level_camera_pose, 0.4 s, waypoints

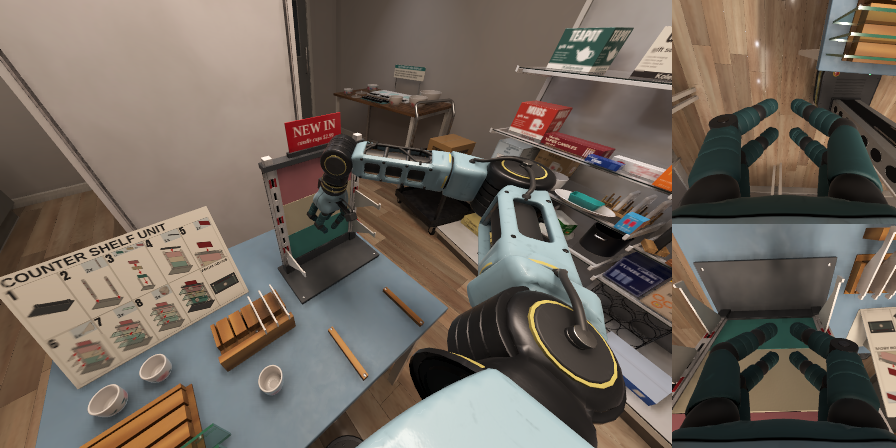R -27 400 484, -16 96 21, -81 -1 -58, 12, tips 19 -14 131, 19 14 131, -19 14 131, -19 -14 131. L -481 402 -288, 0 100 0, 76 0 64, 12, tips 19 15 131, 19 -14 131, -19 -14 131, -19 14 131. Base. Head -40 40. Camera 1386, 0 64 77, 100 0 0
R493600371484596521419499442012t500500500i500500500m500500500r500500500 L380601178500600500576500564012t500500500i500500500m500500500r500500500 B500500500 E500500

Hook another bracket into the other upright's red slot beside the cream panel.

R465618345483596521419498442012 L380601178500600500576500565013
